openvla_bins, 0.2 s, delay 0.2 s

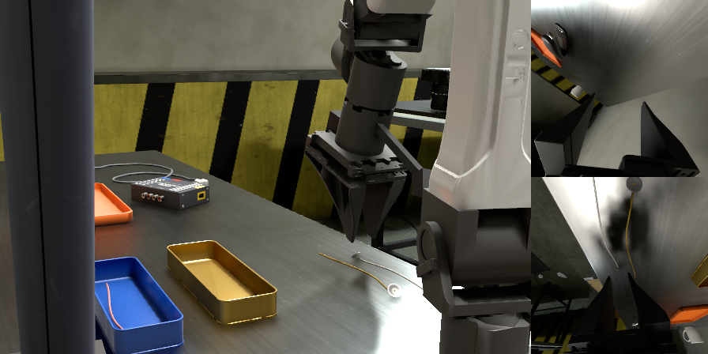R 114 62 743, -16 87 47, -87 10 -49, 28. L -485 47 453, -18 53 83, -72 51 -48, 75. Camera 247, 1 -98 -20

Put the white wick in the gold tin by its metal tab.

127 134 132 129 129 127 86 128 128 128 128 128 128 255
